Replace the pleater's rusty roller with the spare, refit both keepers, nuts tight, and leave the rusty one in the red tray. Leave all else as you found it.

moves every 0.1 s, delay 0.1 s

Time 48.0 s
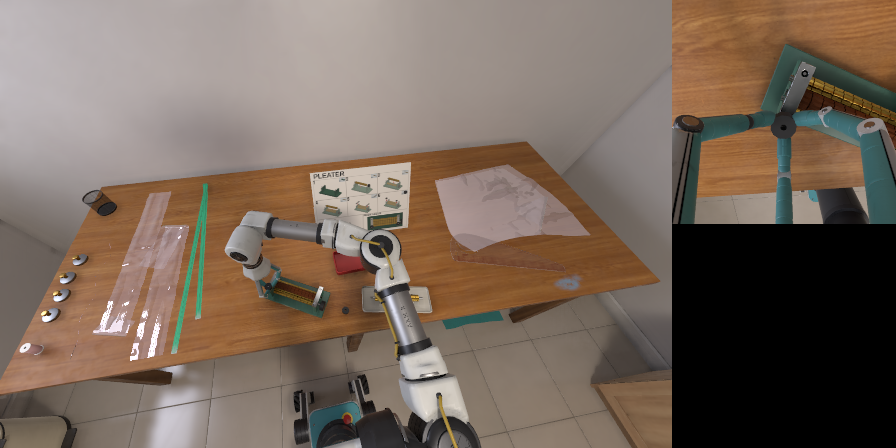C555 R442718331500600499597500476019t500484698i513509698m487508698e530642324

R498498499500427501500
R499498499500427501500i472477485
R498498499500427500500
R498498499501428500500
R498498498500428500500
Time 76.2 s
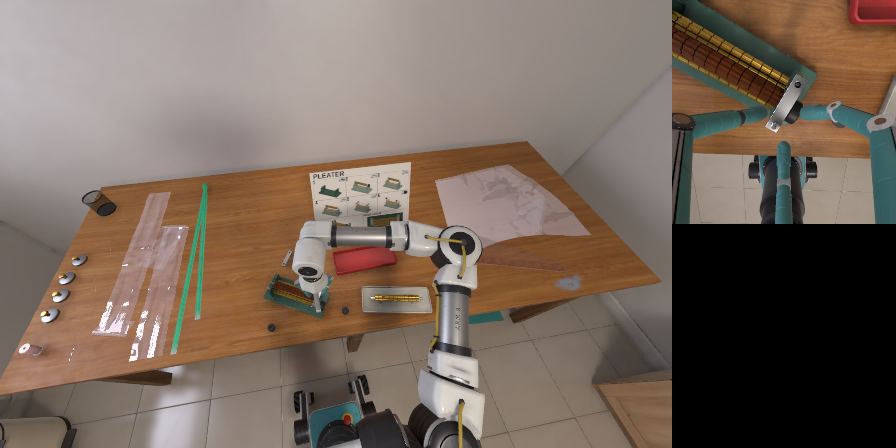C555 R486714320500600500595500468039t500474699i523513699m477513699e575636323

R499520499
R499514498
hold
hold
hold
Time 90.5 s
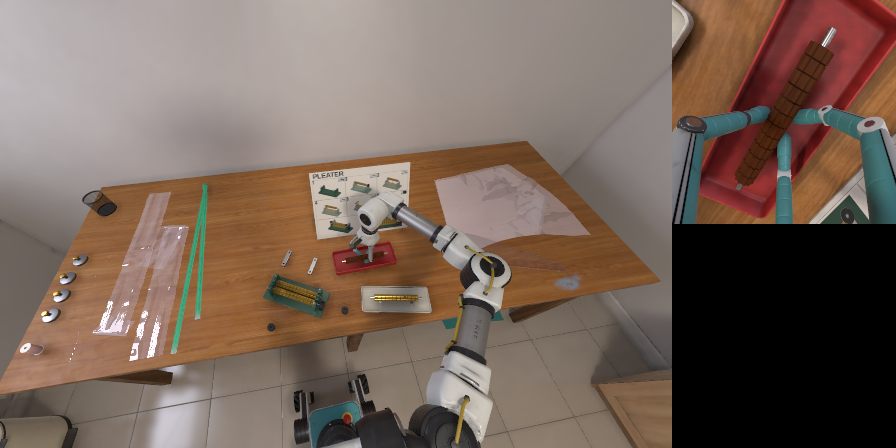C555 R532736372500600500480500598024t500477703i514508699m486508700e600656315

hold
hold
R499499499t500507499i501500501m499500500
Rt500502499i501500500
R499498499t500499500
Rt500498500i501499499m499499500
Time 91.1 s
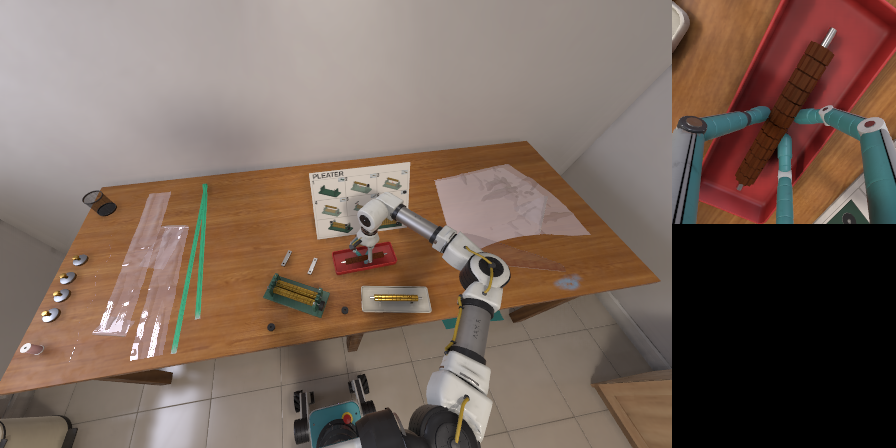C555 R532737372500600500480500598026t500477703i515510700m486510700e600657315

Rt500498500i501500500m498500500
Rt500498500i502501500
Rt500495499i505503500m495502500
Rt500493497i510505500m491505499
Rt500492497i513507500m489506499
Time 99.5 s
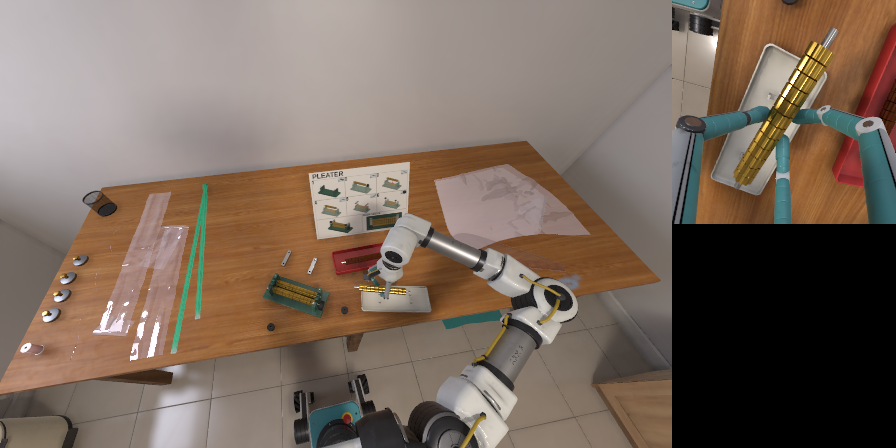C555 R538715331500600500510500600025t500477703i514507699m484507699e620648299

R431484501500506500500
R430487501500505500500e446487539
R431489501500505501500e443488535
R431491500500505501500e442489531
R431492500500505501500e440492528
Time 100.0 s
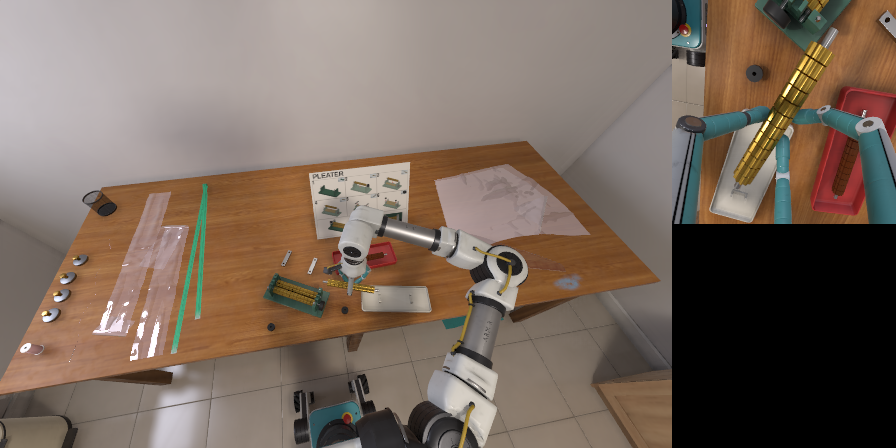C555 R510710331501600500517500598025t500477703i514507699m484507699e596642316

R430494501501505500500e439494525
R430495501501505500500e438495521
R430497500501506501500e437496517
R431499500500506501500e438498513
R436502500500506501500e443499509
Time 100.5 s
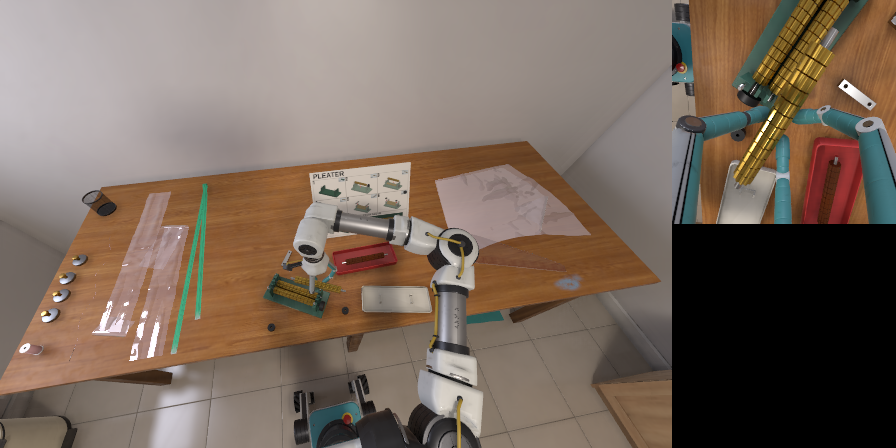C555 R482709332501600500525500597025t500477703i514507699m484507699e569639324

R443504500500506501500
R459508500501505501500
R475511499501504501500
R489509499
R496504499
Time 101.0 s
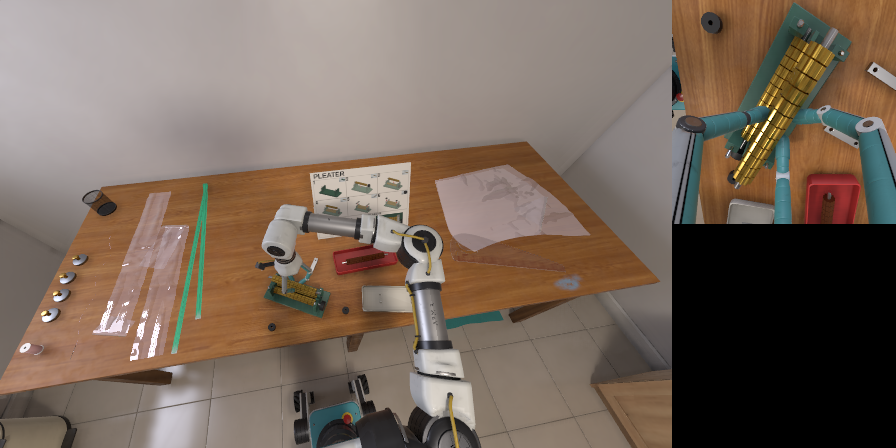C555 R466713332500600500532500595025t500477703i514507699m484507699e555641326

hold
hold
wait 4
R500499499
hold
hold
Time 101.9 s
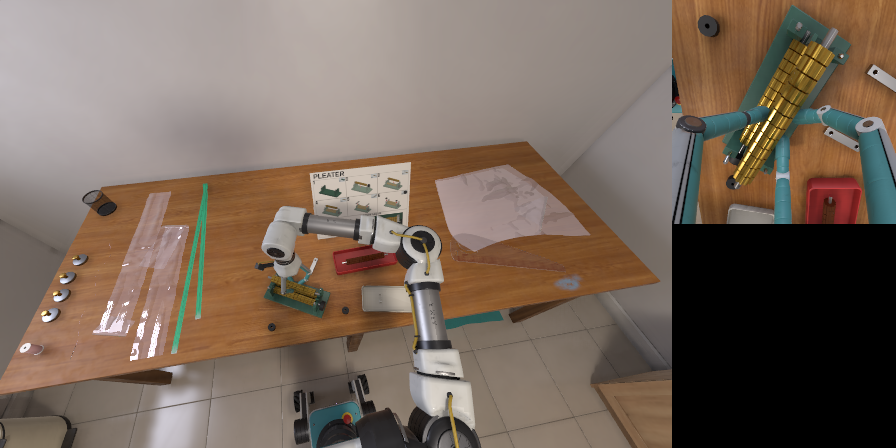C555 R466713332500600500532500595025t500477703i514507699m484507699e555641326

hold
hold
R499507499
R499516499500499499500
R499520499
R498516499500499500500
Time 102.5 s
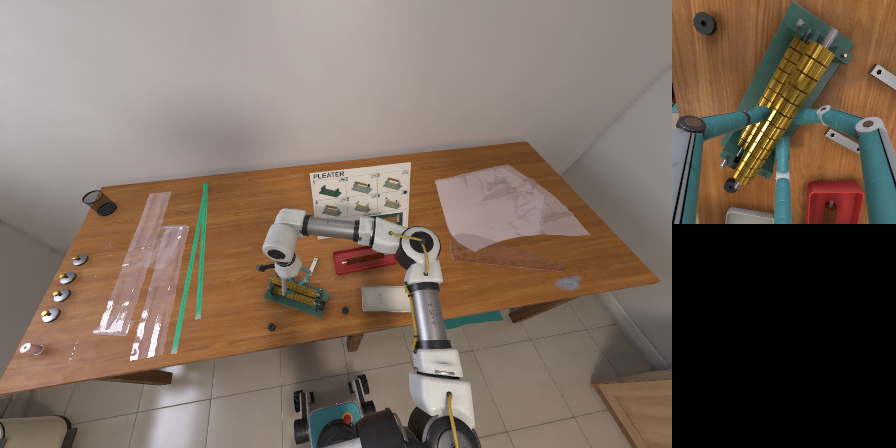C555 R466718333501600500531500595025t500477703i514507699m484507699e554643327

R499511499
R499509498
R500509499
R499508499
R499508499
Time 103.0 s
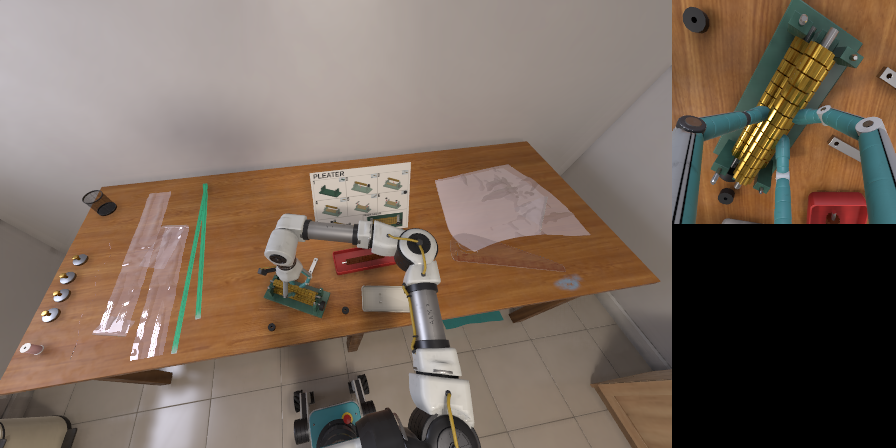C555 R466723333500600500531500595025t500477703i514507699m484507699e554646327

R499507499
hold
hold
R500499498
Ri503503501m501502502
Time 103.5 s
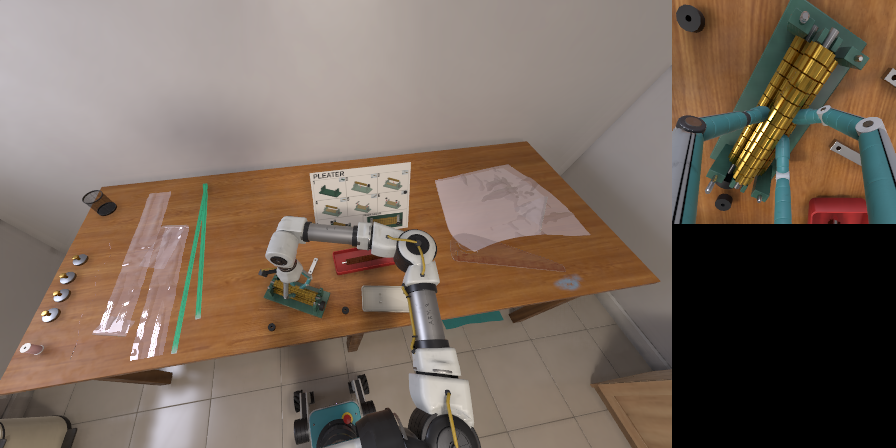C555 R466725333500600500531500595025t500477703i514507699m484507699e554647327

Ri504504501m501504502
Ri505504501m502504502
R500499500i503500500m502500500
Rt500494499i508504500m492505500
Rt500496498i507504499m492503499
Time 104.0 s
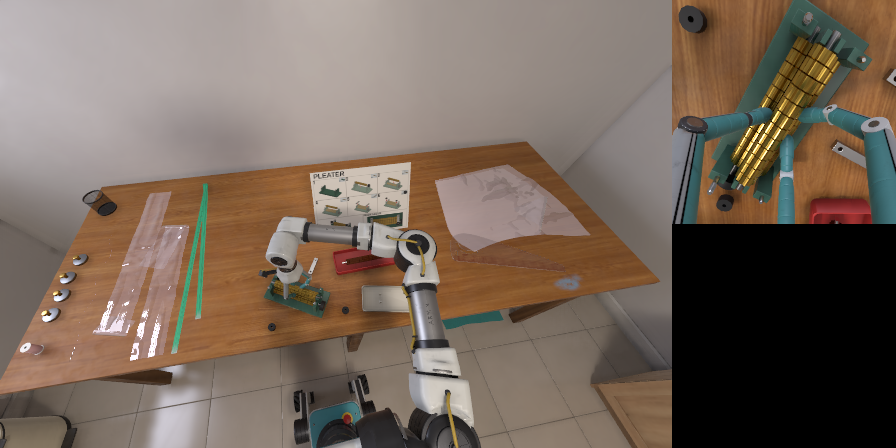C555 R466725332500600500531500595031t500478702i520513700m484513701e554647327

Rt500496498i506504499m492503500
R499500499t500492500i504503500m495502500
R499500499t500489501i501501500
Rt500492501m497501500
Rt500499499i500499500m498499499
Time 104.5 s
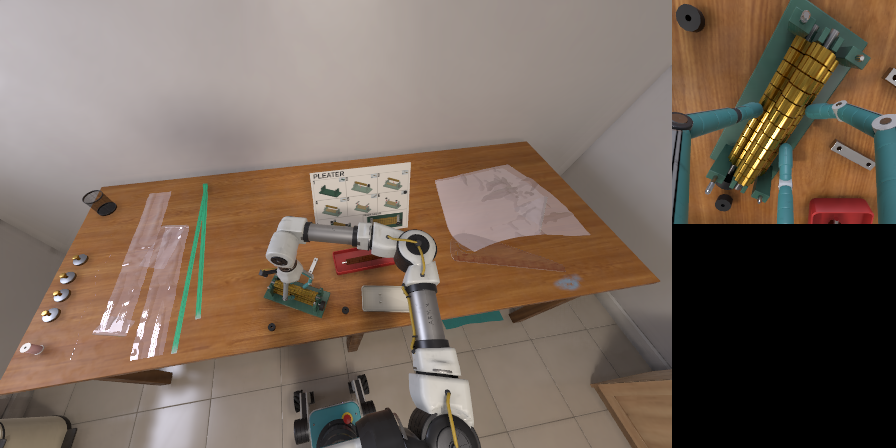C555 R466726333500600500531500595052t500465701i526517699m474517701e554647327

Rt500503499
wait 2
R499491499t500506499i496497500m504498500
R499483499t500507498i493495498m508495498
R499477499501502500500t500503500i499498500m502499500
R501476500501506500500t500503499i496497499m504497499
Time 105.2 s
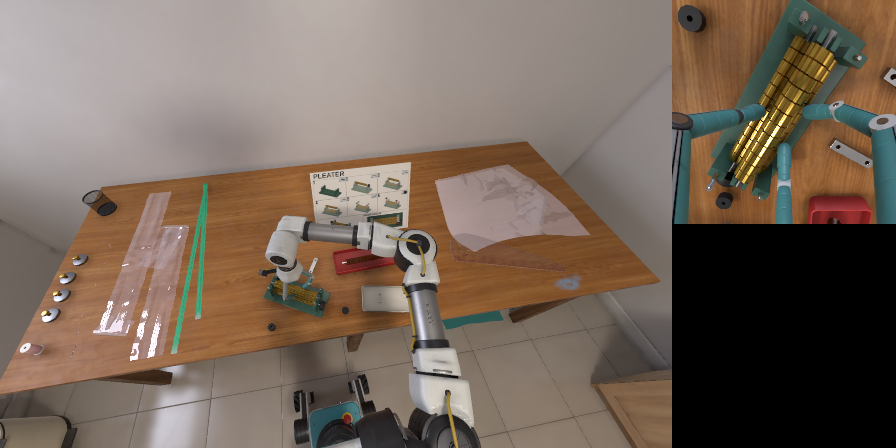C555 R466723333500600500531500595038t500474699i522513699m479512699e554646327

R505476509500524500500t500510498i488493497m512493497
R510476520500543500500t500501500i500500501m499500500
R516481533500558500500t500497501e511489498
R520488541500565500500e513491498
R523499545500568500500m497502501
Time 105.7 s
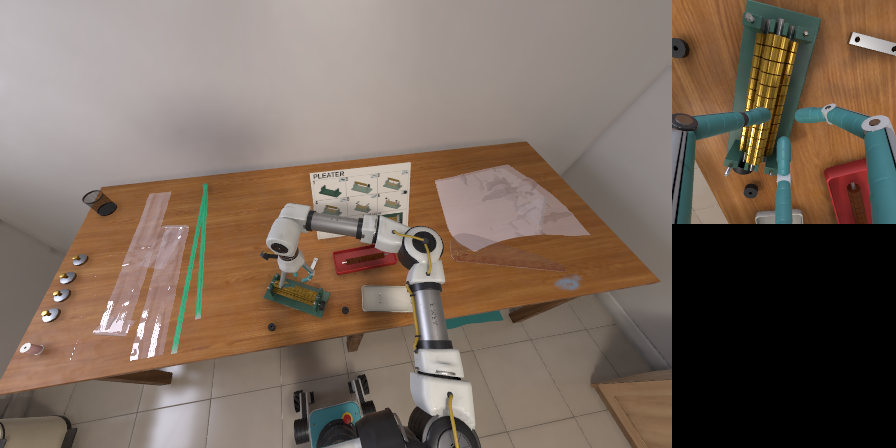C555 R468715339500600500565500576034t500476699i520511699m480511699e557642326

R523511546500568500500i501501500
R520528540500563500500
R516541532500556499500
R511545520501542499500
R505539510501527500500
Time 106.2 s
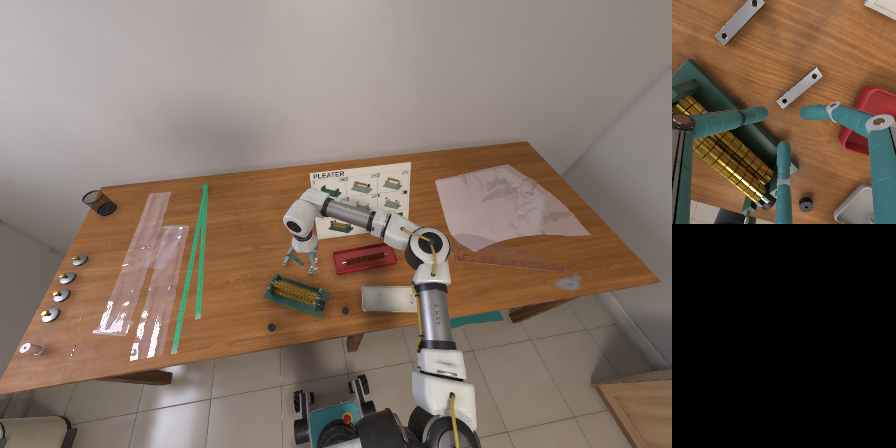C555 R477721356500600499600500493039t500474699i523513700m477513700e561644326

R502525503501514500500
hold
hold
hold
hold
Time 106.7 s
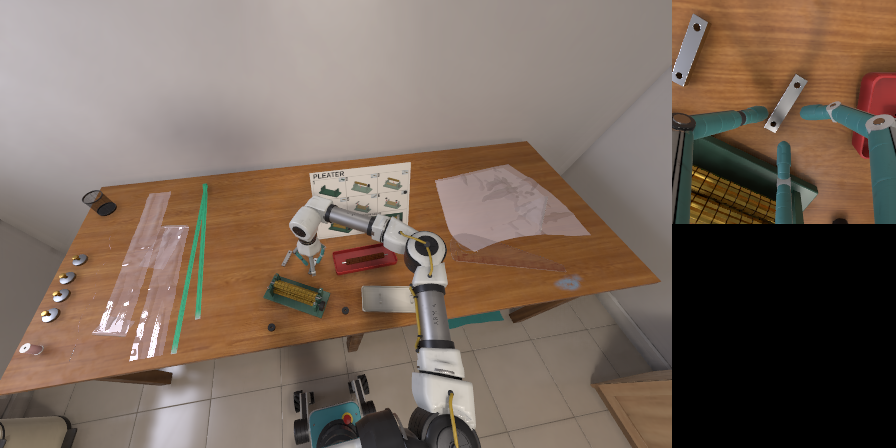C555 R479731359500600499595499469039t500474699i523513700m477513700e561649327

R499508498501500500500
R499516498
R499521498
R499518499
R499512499
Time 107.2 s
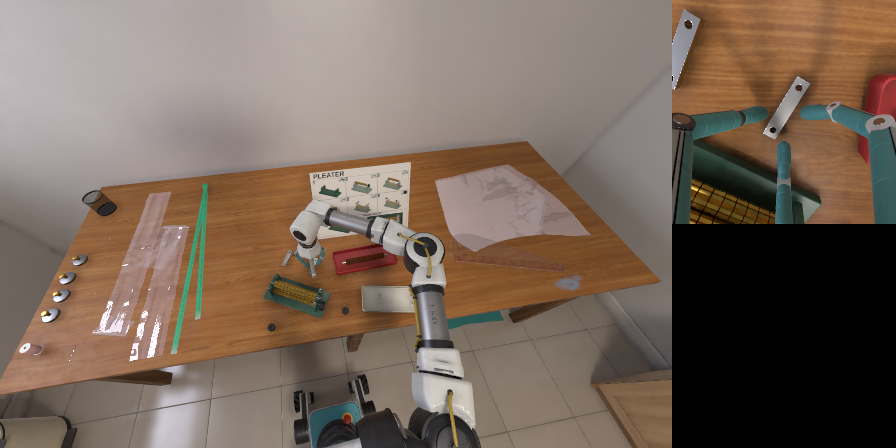C555 R479737359500600500595500469039t500474699i523513700m477513700e561652327

hold
R499501499
hold
hold
Rt500505500i495497500m505497500
Rt500510500i490494500m510494500
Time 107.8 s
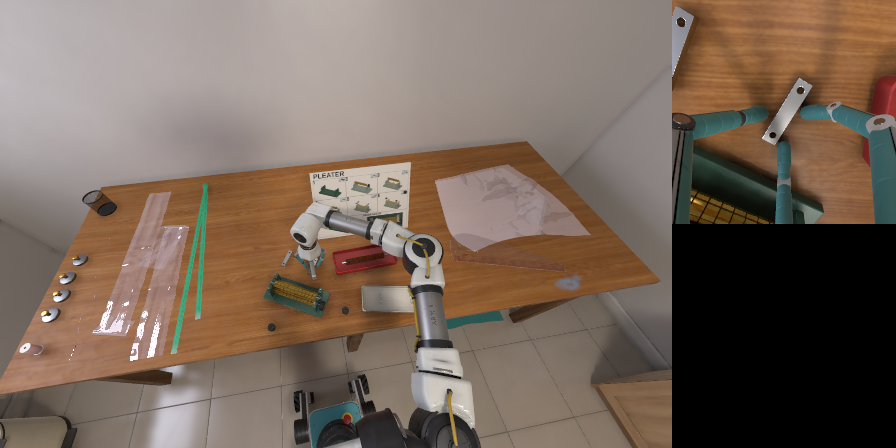C555 R479739359500600500595500469038t500475699i522513700m478513700e561653327

Rt500511500i489494500m511494500
Rt500511500i489494500m510494500
Rt500501499i498498498m502498498
Rt500504497i495495496m505495496
Rt500505497
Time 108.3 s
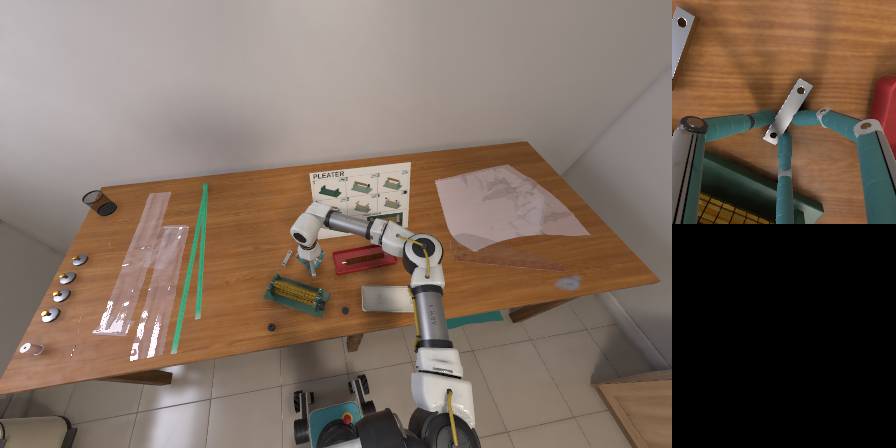C555 R478739359500600500595500469019t500483699i513509699m487509699e561652327

Rt500508498i494494498m506494498
R499494499i494495499m506495499
R499487499
R499478499
R500468498e502483498
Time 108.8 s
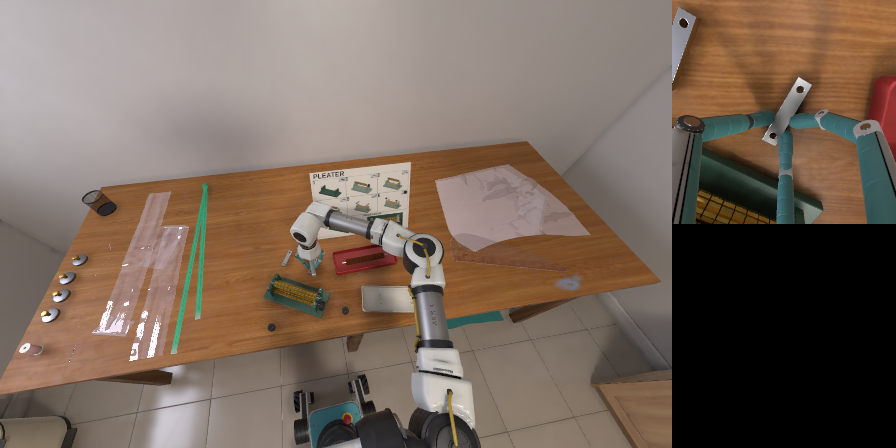C555 R478737359500600500595500469014t500483699i509508698m491508698e561652327

R500458496
R501447493500501500500
R501439488
R503436481
R505440470i498494498m502494498
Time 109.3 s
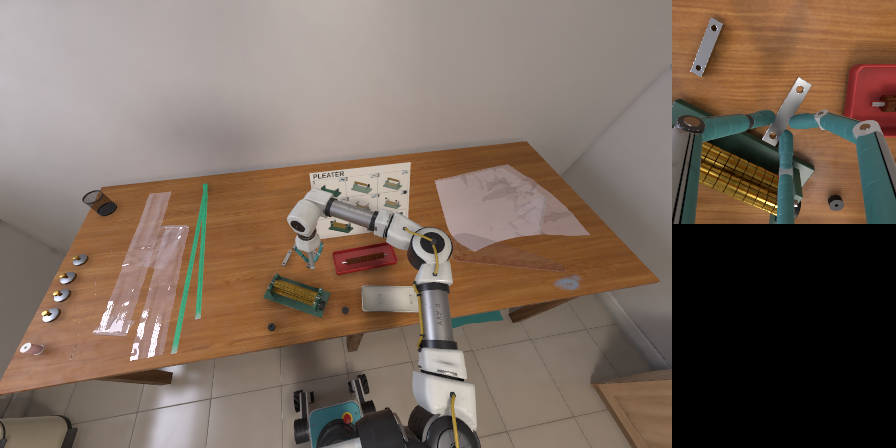C555 R479718357500600500595500468014t500483699i508508698m491508698e562643326

R508449457
R510466446
R512485438e522487493
R512504437
R512518440
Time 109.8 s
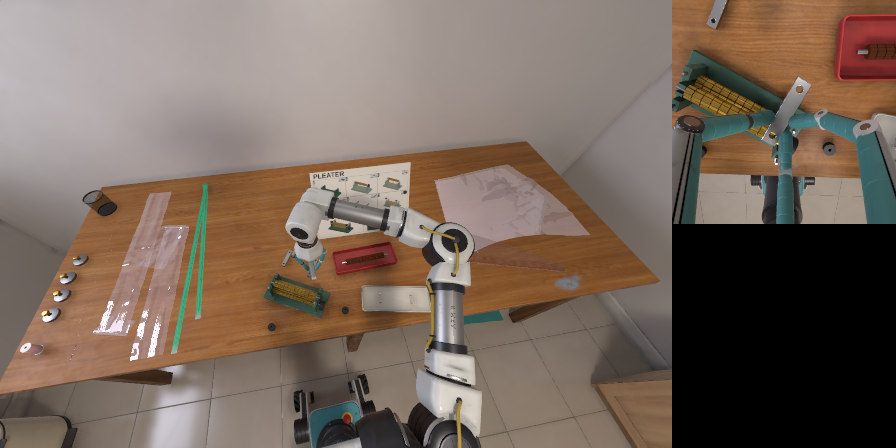C555 R483703338500600501595501468014t500483699i509507698m491507698e570633323

R509525449499499500500
R507527463
R503522477
R501513488
Rm501494499
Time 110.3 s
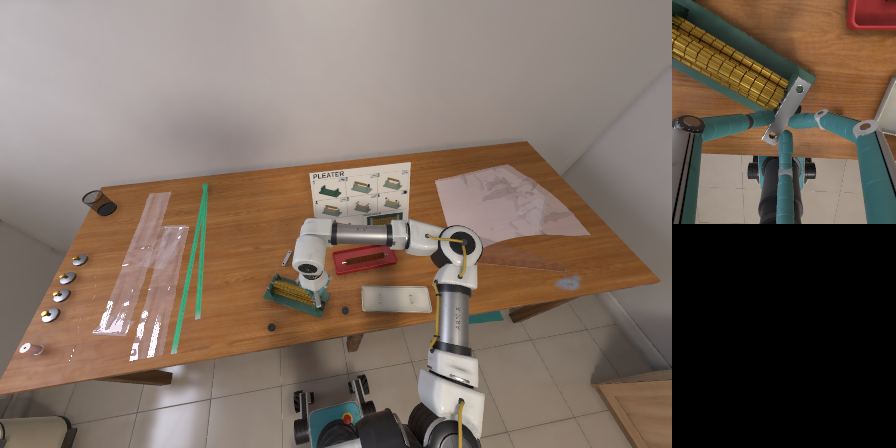C555 R486713321500600501595500469014t500483699i509507698m491507698e575636323

hold
hold
Ri497496499m504496499
R500500499
R500503499499500500500
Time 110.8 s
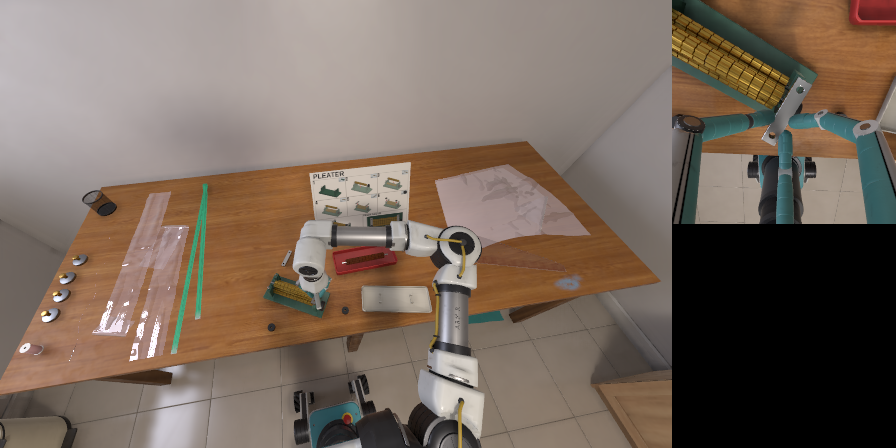C555 R486713320500600500595500469014t500483699i509508698m491508698e575636323

R500506499497501500500
R500509499
R499510499i496495498m503495498
R499510499
R499510499
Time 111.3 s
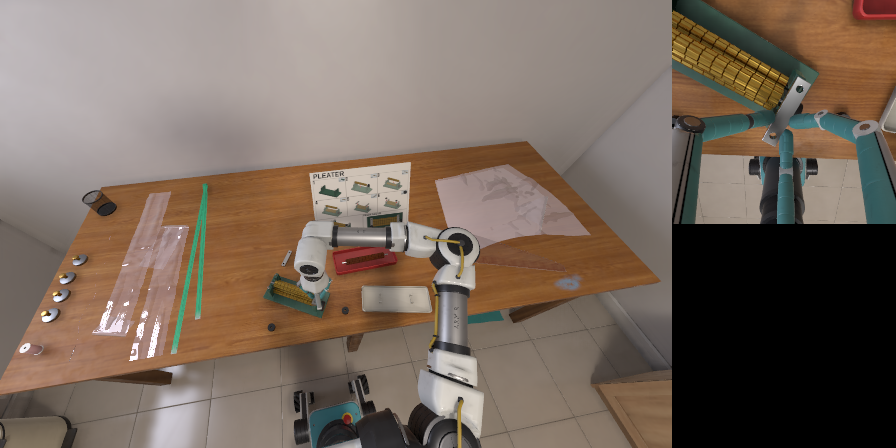C555 R486717320500600497595499468013t500483699i508508698m492507698e575639323

R500508498
R501505498
R501503498i499494499m502495499
hold
R500503499
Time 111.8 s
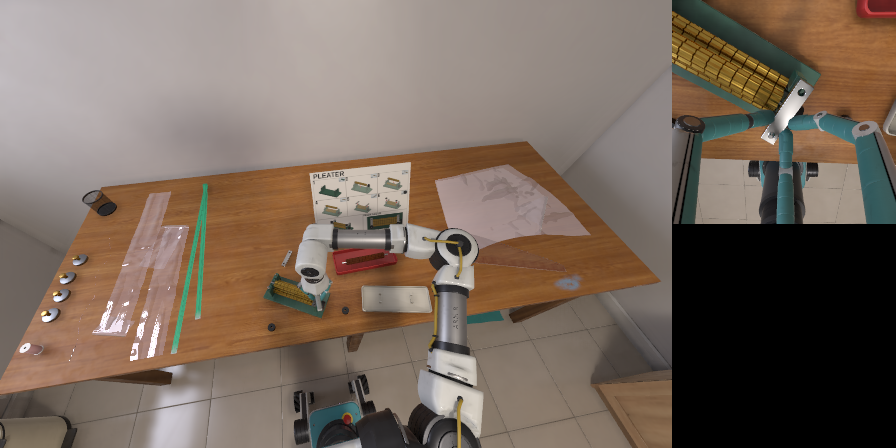C555 R487719320500600498595500468012t500482699i507507698m492507698e575640323

R500504499
hold
Ri501494499m501495499
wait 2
Rt500504499i500497500m501498499
Rt500501500i500500501m500501500
Rt500499500i501501500m499501500
